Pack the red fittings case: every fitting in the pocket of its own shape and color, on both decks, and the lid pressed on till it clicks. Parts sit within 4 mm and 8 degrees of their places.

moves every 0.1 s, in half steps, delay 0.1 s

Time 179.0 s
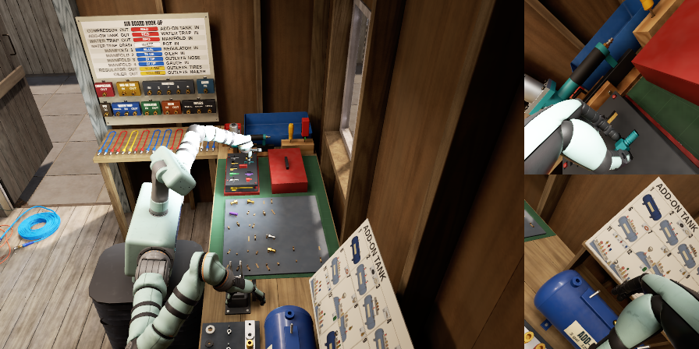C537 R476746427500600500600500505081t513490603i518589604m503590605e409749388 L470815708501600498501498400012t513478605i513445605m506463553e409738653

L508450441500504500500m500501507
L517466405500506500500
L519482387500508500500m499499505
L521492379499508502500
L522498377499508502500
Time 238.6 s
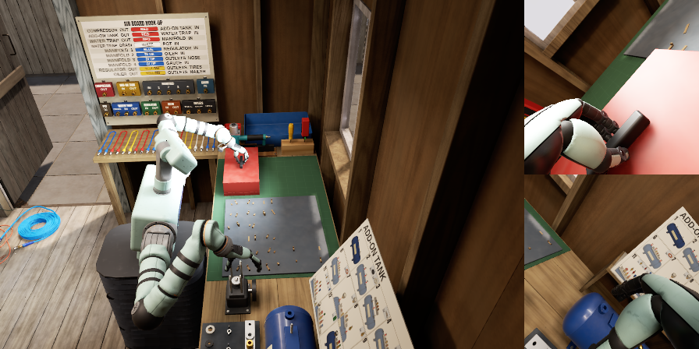C537 R474746458500600500600500505081t513490603i518589604m503590605e406748419 L460810695502600500400502502012t514474604i520449606m505450605e370739681

hold
Lt499487496
hold
L497490498t501491497i499505498m500508496
Lt500497499i500502499m500503499
L497490498501500503500t500501500i500499500m500499500
Lt500501500i500499500m500499500
L498492499501500503500t500502500i500499500m500499499
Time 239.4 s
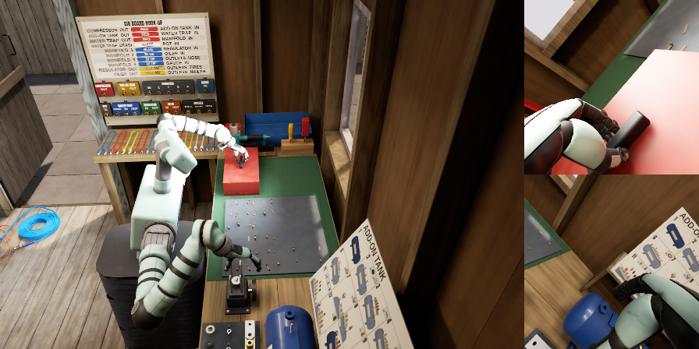C537 R473746457500600500600500505081t513490603i518589604m503590605e406748419 L460809695501600500400501502015t513474604i521447606m505447606e371738681

L498492499t500503500i500498500m500498499
L498490499t500506500i500494499m500495499
L498484499499500497500t500509500i499490499m500489499
L497472501500500496500i499492499m500491500
L498452499m500495500
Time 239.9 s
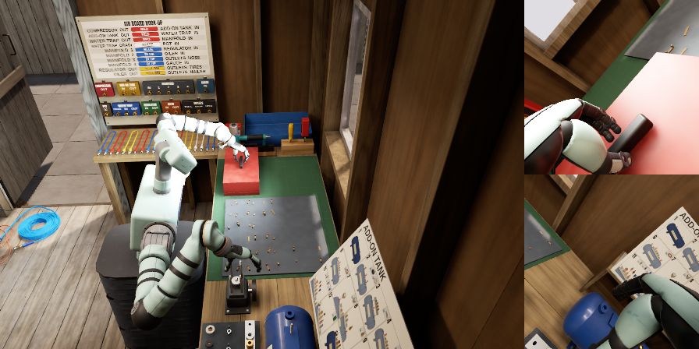C537 R473746457500600500600500505081t513490603i518589604m503590605e406748419 L460806695502600500400502502032t513482605i520438605m505438605e369738680

L498436499499500497500i500499500
L497424498e485498493
L498420499500500500500e489498495
L497434501e497496498
L497454501
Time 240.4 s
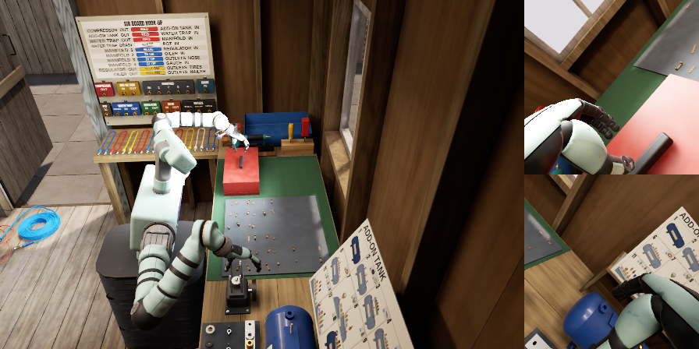C537 R473746457500600500600500505081t513490603i518589604m503590605e406748419 L460787695503600500400503502035t513484604i520437605m505437605e365736678

L500474500
hold
hold
hold
hold
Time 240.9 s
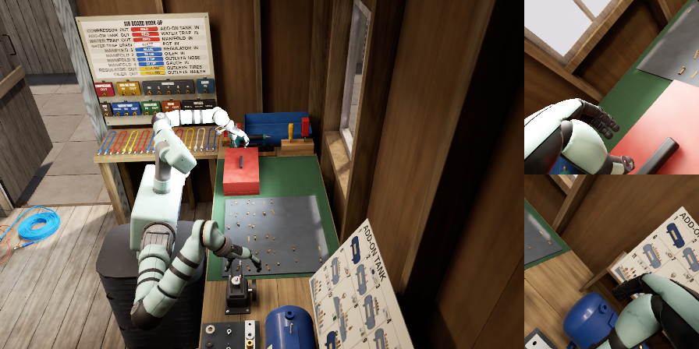C537 R473746457500600500600500505081t513490603i518589604m503590605e406748419 L460784695503600500400503502035t513484604i520437605m505437605e365736678

hold
hold
hold
hold
hold
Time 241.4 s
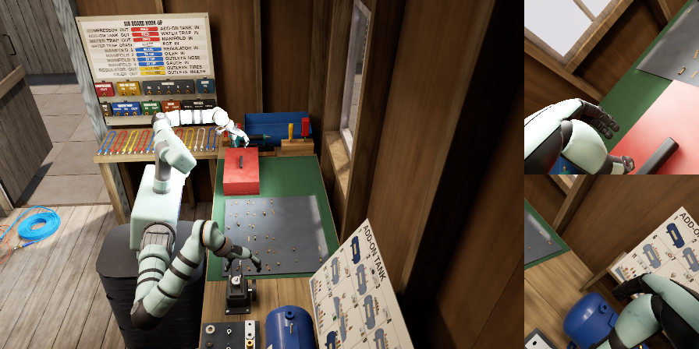C537 R473746457500600500600500505081t513490603i518589604m503590605e406748419 L460784695503600500400503502035t513484604i520437605m505437605e365736678

done
